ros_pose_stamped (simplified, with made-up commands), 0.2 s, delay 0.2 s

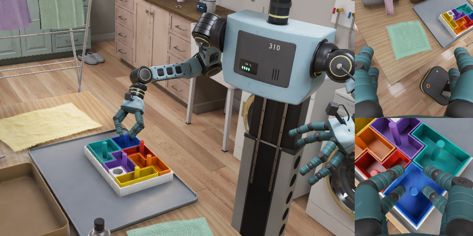R 314 -389 949, 63 25 -74, 37 -93 -1, 25, tips 19 -21 132, 19 21 131, -19 21 131, -19 -21 131. L 452 290 1207, 34 -66 -67, -80 -58 16, 112, tips 19 66 131, 19 -66 131, -19 -66 131, -19 66 131. Base. Camera 1326 548 1719, -73 -52 -45, -60 79 6
right_pose: {position: {x: 0.3142, y: -0.3889, z: 0.9491}, orientation: {x: -0.916, y: -0.172, z: -0.356, w: 0.072}}
right_gripper: {position: 0.0250}
right_thumb: {thumb_x: 0.0186, thumb_y: -0.0206, thumb_z: 0.1317}
right_index: {index_x: 0.0186, index_y: 0.0206, index_z: 0.1313}
right_middle: {middle_x: -0.0186, middle_y: 0.0211, middle_z: 0.1313}
right_ring: {ring_x: -0.0186, ring_y: -0.0215, ring_z: 0.1314}
left_pose: {position: {x: 0.4516, y: 0.2900, z: 1.2072}, orientation: {x: 0.827, y: -0.387, z: 0.324, w: 0.248}}
left_gripper: {position: 0.1117}
left_thumb: {thumb_x: 0.0186, thumb_y: 0.0661, thumb_z: 0.1310}
left_index: {index_x: 0.0186, index_y: -0.0661, index_z: 0.1310}
left_middle: {middle_x: -0.0186, middle_y: -0.0661, middle_z: 0.1310}
left_ring: {ring_x: -0.0186, ring_y: 0.0662, ring_z: 0.1310}
base: {forward: 0.0000, left: 0.0000, turn_left: 0.000}

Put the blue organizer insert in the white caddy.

right_pose: {position: {x: 0.3139, y: -0.3886, z: 1.0245}, orientation: {x: -0.915, y: -0.174, z: -0.357, w: 0.068}}
right_gripper: {position: 0.0590}
right_thumb: {thumb_x: 0.0186, thumb_y: -0.0376, thumb_z: 0.1317}
right_index: {index_x: 0.0186, index_y: 0.0376, index_z: 0.1313}
right_middle: {middle_x: -0.0186, middle_y: 0.0381, middle_z: 0.1313}
right_ring: {ring_x: -0.0186, ring_y: -0.0385, ring_z: 0.1314}
base: {forward: 0.0000, left: -0.0001, turn_left: 0.000}
